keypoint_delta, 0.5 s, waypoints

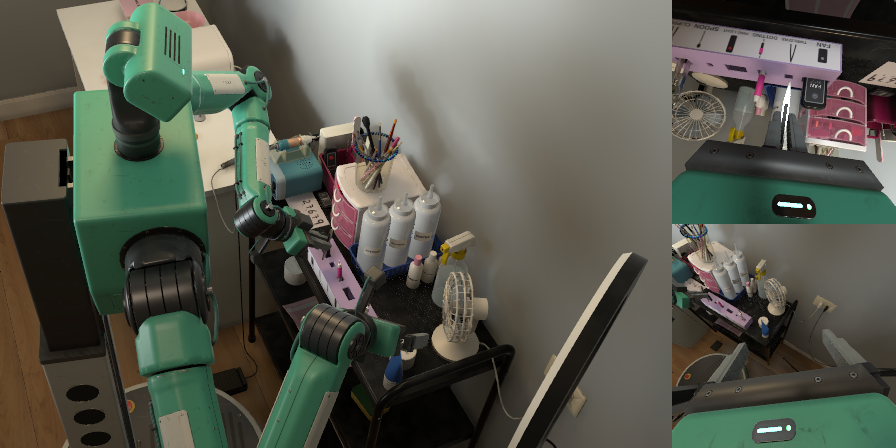R 168 1066 771, 49 67 55, 85 -25 -46, 110. L 78 1387 1241, 75 62 25, -32 1 95, 9. Base. Camera 1527, 6 73 68, 100 -8 0

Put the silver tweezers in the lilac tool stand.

R500500500500500500500500500 L500522492513482499508482517 B500500500
